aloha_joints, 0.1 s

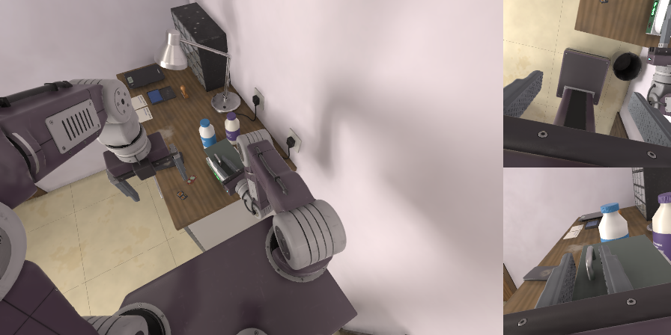R joints 9 99 107 160 110 -9, 512 -174 145, 98 17 -7, 17 -99 0, 32. L joints -29 10 106 0 64 29, 344 33 417, 0 0 -100, 0 -100 0, 110. Torso joints 916. Camera 3 -35 914, 47 -26 -85, -49 -87 0
[-0.501, 0.169, 1.856, -0.001, 1.117, 0.501, 1.00, 0.158, 1.727, 1.868, 2.790, 1.926, -0.152, 0.29, 0.916]

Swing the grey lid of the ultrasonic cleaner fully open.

[-0.500, 0.171, 1.854, 0.000, 1.117, 0.500, 1.00, 0.143, 1.732, 1.838, 2.816, 1.907, -0.136, 0.29, 0.916]
